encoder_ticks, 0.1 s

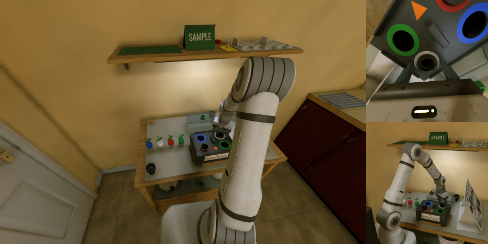R joints 17 26 115 -4 31 18, 537 -158 138, 12 -7 -99, 54 84 0, 74. Torso joints 533. Base. Camera 7 142 750, 73 -7 -68, -10 -100 0
2247,2347,3359,2004,2395,2258,74,533,0,0,2048

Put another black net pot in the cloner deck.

2242,2323,3323,1999,2447,2273,74,533,0,0,2048
